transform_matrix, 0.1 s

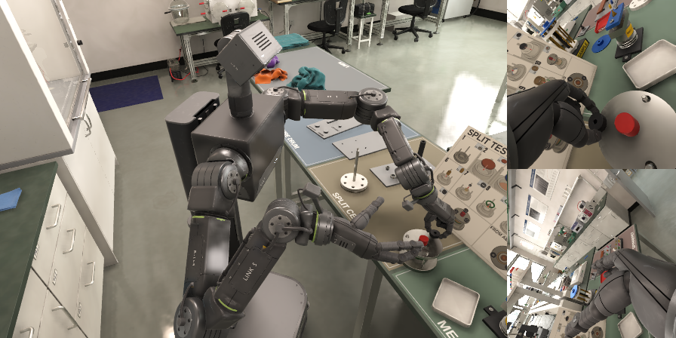R 476 -273 408, 69 73 5, 71 -65 -27, 81, tips 13 -10 103, 18 89 104, 3 90 105, -11 90 102, -24 88 86. L 609 45 95, 1 0 -100, -100 9 -1, 10, tips 6 -23 104, 19 -53 105, 5 -38 58, -8 -35 51, -18 -34 47. Base. Camera 434 -729 852, -36 72 -60, 92 39 -8
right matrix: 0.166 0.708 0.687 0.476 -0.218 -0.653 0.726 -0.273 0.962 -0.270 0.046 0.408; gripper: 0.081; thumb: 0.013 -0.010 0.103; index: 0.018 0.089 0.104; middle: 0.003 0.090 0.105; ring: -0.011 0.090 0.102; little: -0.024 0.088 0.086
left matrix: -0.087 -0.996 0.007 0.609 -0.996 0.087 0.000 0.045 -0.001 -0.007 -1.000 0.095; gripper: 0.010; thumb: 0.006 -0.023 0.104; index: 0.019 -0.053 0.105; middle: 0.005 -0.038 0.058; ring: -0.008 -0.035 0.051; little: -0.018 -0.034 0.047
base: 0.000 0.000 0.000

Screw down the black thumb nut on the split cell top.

right matrix: 0.165 0.708 0.687 0.476 -0.217 -0.653 0.726 -0.273 0.962 -0.269 0.046 0.409
left matrix: -0.088 -0.996 0.007 0.609 -0.996 0.088 0.001 0.045 -0.001 -0.007 -1.000 0.094; gripper: 0.000; thumb: 0.008 -0.041 0.101; index: 0.019 -0.039 0.101; ring: -0.008 -0.034 0.051; little: -0.017 -0.034 0.047
